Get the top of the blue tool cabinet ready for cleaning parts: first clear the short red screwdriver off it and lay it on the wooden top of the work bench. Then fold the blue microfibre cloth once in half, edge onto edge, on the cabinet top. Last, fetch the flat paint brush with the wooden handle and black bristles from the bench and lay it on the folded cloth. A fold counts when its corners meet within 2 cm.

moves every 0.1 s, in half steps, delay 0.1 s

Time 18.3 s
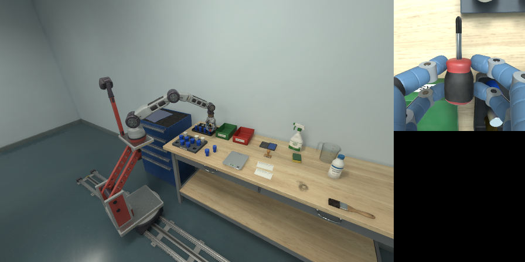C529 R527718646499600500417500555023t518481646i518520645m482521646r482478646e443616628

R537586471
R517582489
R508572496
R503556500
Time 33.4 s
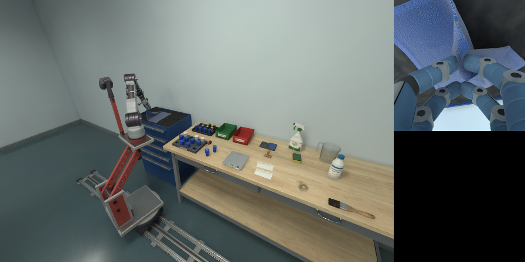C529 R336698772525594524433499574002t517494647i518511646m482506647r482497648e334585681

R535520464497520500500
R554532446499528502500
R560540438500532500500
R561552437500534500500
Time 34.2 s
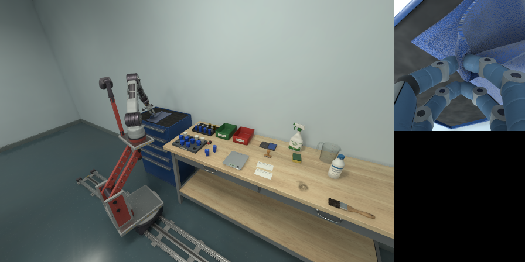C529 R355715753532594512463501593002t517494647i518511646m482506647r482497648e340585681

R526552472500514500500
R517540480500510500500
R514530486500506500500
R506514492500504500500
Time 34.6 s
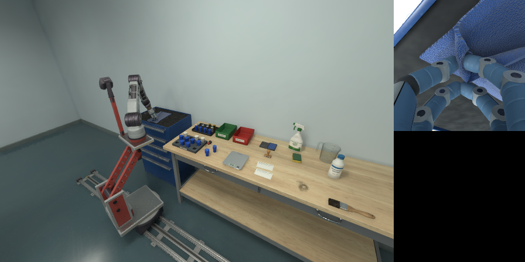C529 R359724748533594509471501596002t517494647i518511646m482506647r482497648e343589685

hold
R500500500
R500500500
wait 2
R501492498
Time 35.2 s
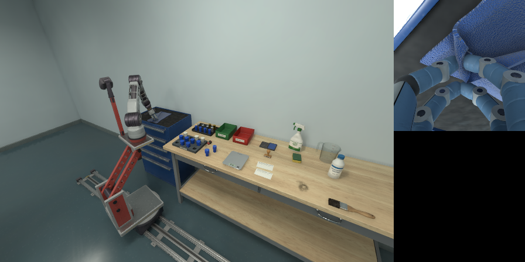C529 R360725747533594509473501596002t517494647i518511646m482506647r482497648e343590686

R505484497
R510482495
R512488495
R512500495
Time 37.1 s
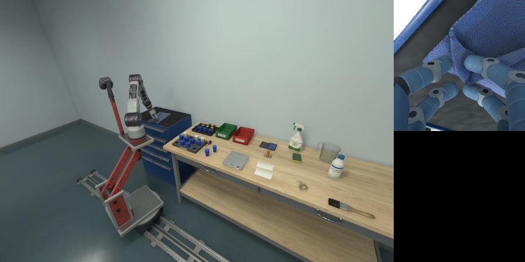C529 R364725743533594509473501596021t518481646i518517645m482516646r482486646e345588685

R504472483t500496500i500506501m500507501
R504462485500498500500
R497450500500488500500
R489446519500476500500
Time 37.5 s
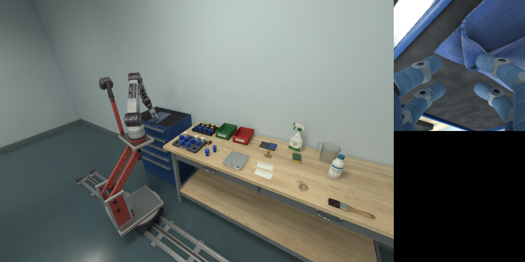C529 R365719740533594509472500596037t518473646i518527647m482526647r482474646e346584680

R472454555500462500500
R459470583500454500500i500499500
R449490604500450500500
R444500610501448498500
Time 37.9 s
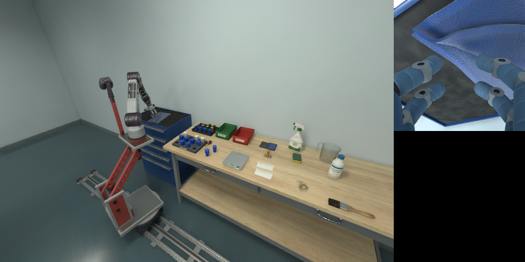C529 R359711752529594517447501585037t518474646i518526647m482526647r482474646e345581678

R444504613501446498500
R444506613503446500500
R447504609502446501500
R447506607502448501500
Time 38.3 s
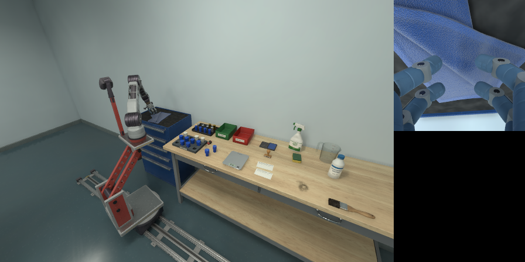C529 R349712772522594526423501564036t518474646i518526647m482526647r482474646e341590686

R453504599502452501500
R458508587503458500500
R466512571501472498500
R471518559500486500500
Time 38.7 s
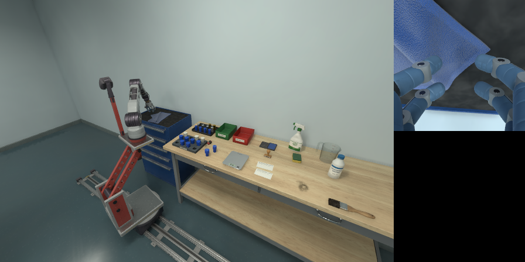C529 R338713794512594532406500533036t518474646i518526647m482526647r482474646e339601695

R481522539
R489526522
R495518509
hold
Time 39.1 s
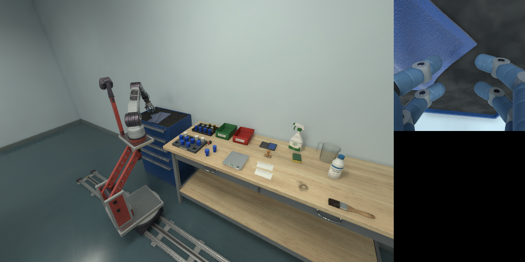C529 R334718801510594532405500530036t518474646i518526647m482526647r482474646e337610700

hold
hold
hold
R506522505501502498500
R511542512
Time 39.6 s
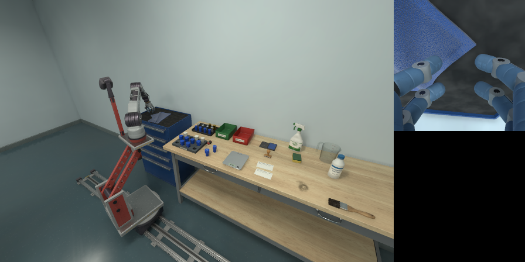C529 R334718802510594532405500530036t518474646i518526647m482526647r482474646e337611701

R512554513500504500500
R509544511
R505536504
R503526503
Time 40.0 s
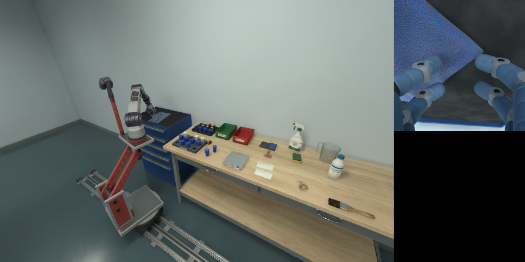C529 R336726804511594532405500532036t518474646i518526647m482526647r482474646e338617704

R500512500
hold
R501506498i500501500
hold
Rt500501501
R501506498t500502501i500497501m500496500r500503500
R503506497t500504500m500494499r500505500
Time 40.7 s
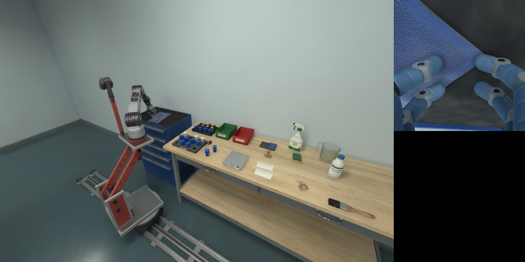C529 R336729804511594533405500532036t518474646i518526646m482526647r482474646e338619705

R504506498t500505500i500496500m500494500
R505508497t500505500i500495500m500495500r500505500
R505506497t500505500i500495500m500495500r500505500
R505506497t500505500i500495500m500495500r500505500
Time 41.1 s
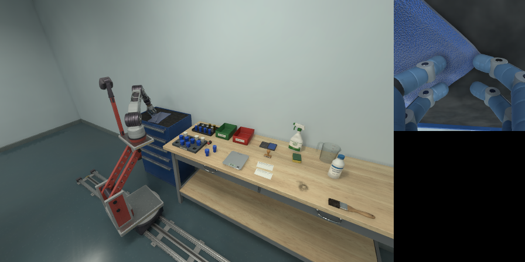C529 R337729804511594533405500532029t518478646i518523647m482521647r482478646e338619705

R506506500t501505500i500495500m500495500r500505500
R506506500t501505500i500495500m500495500r500505500
R504506498t500504500i500496500m500495500r500505500
R505506497t500504500i500496500m500495500r500505500
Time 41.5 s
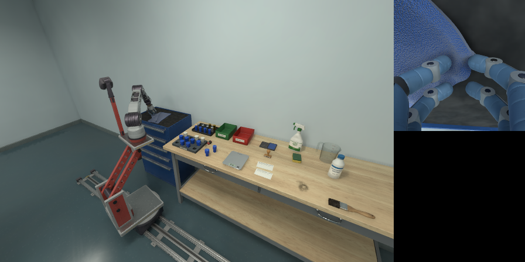C529 R338729804511594532405500532017t518485646i518517646m482514647r482485647e339619705

Rt500504500i500496500m500495500r500505500
R504506498t500504500i500496500m500495500r500505500
R504506498t500504501i500496501m500495500r500505500
R505506497t500504501i500496501m500495500r500505500
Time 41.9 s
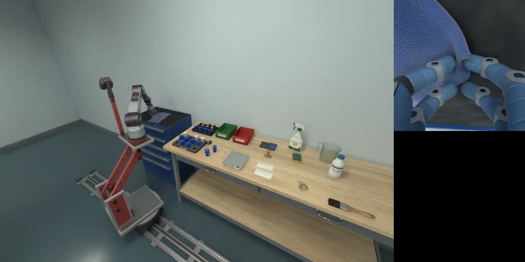C529 R339729803511594532405500532008t518489646i518513646m482509647r482490647e339618704

R504506498t501504500i500496500m500494500r500505500
R504506498t501506500i500494500m500494500r500506500
R504508498i500498499m500494499r500507499
R504508498t500505498i500492497m500491496r500509496
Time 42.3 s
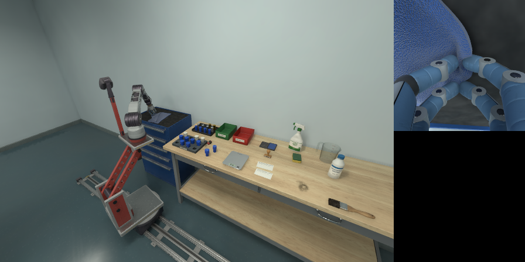C529 R339729803511594533405500532003t518493647i518512647m482506648r482493648e339618704

Rt500512494i500481492m500480490r500519490
Rt500518490i500471486m500472483r500527484
Rt500519490i500470485m500471482r500528483
R503498500
R512486495500496500500
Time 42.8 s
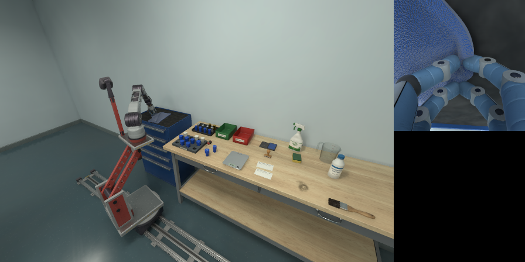C529 R340729803511594533405500532001t518495647i518512647m482504648r482494648e340618704

R525472489500494500500
R540452484501490498500
R551436483501486498500
R561428481500482500500
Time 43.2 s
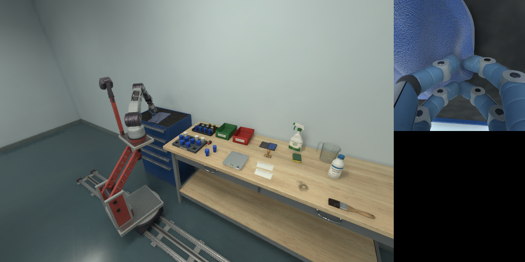C529 R344724801510594533404500528001t518494647i518512647m482504648r482494648e343612702

R567430483500480500500
R577442489500476500500
R585460496500472500500
R584486503500468500500
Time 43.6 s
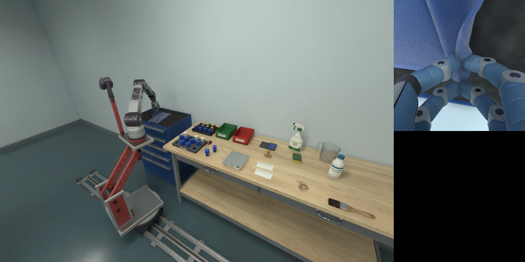C529 R357710798505594535401500515001t518494647i518512647m482504648r482494648e351602696

R574502508500468500500
R561514512498472499500
R548516512500478500500
R526510506501486498500
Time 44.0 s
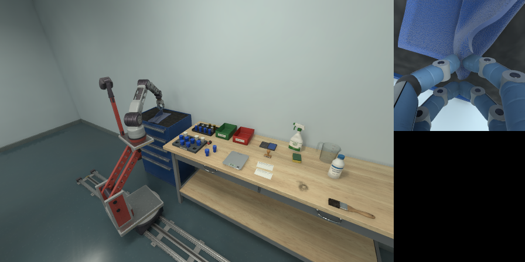C529 R371709799498594535400500496001t519494647i518512647m482504648r482494648e361604696

hold
hold
hold
hold
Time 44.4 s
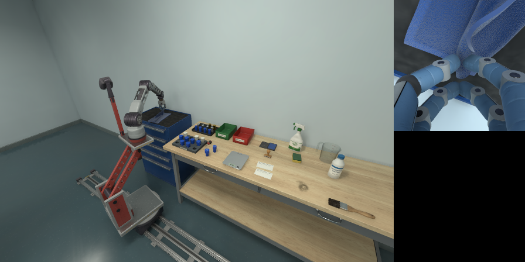C529 R375711800496594535401500488001t519494647i518512647m482504648r482494648e364606697

hold
hold
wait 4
R515508513499490502500
R532516527499480502500
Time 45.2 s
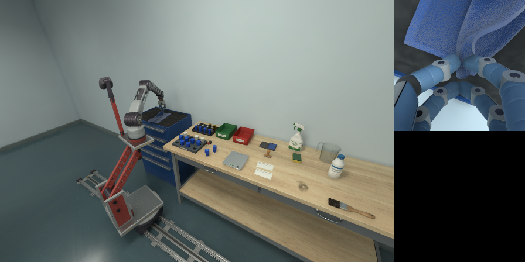C529 R375711800496594535401501488001t519494647i518512647m482504648r482494648e364605697

R544524535499474502500
R540522534500474500500
R535520530500476500500
R527518523501482498500
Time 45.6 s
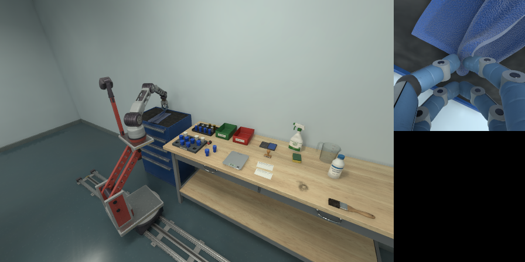C529 R382714806490594533404500473001t519494647i518512647m482504648r482494648e369616701

R514508514501490498500
hold
R502500501
hold
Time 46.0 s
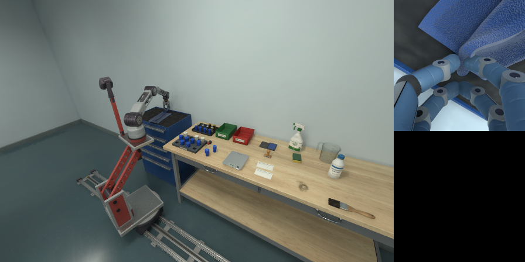C529 R385717809488594532406500465001t519495647i518512647m482504648r482494648e372623704

hold
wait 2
R501502498
R510512495
R518524491
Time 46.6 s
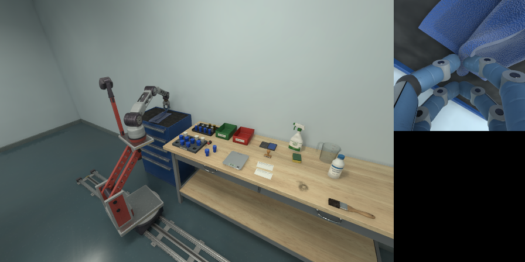C529 R385717809488594532406500465001t519494647i518512647m482504648r482494648e372622704

R522534490
R521534491500498500500
R516530493
R511522496500498500500
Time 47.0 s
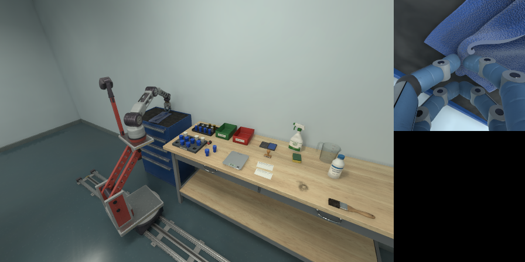C529 R389722807488594532406500465001t519494647i518512647m482504648r482494648e374625704

R505512497
hold
hold
hold
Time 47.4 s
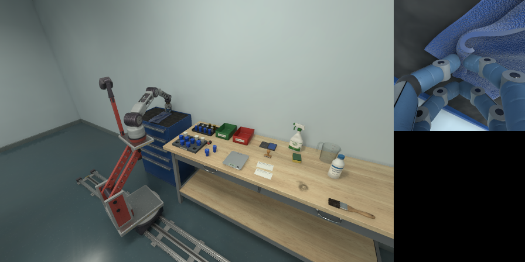C529 R391726806488594532407500464001t519495647i518512647m482504648r482494648e375626704

hold
R504500501i500471485m500472483
R507500501t499511493i500479490m500481489r500519489
R516500500t499494498i500498496m500502496r500498496
R518498500t499482500i500512499m500519499r500482499
R524496499t500480500i500516500m500521500r500480500
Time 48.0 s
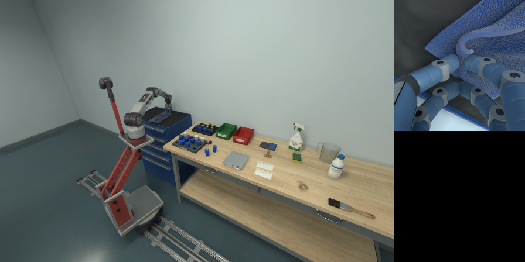C529 R392726807488594532407500464002t519494647i518511647m482505648r482494647e376627704

R527494499t500484500i500516501m500518501
R533490499t500494500i500507501
R534484500i500502500
R531472497t500501500
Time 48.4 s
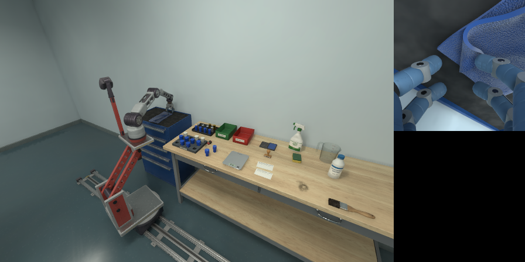C529 R397724806487594532407500464038t518473646i518526646m482525647r482475647e379628704

R525462498t500501500
R513448498
R502444494
R495440490
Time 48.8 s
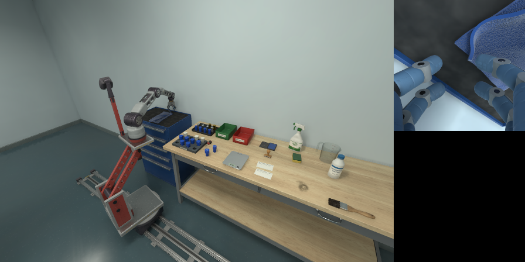C529 R403717806487594532407500464037t518474646i518526646m482526647r482474647e381626702

R495442490
R495450493
R497462495
R497478497
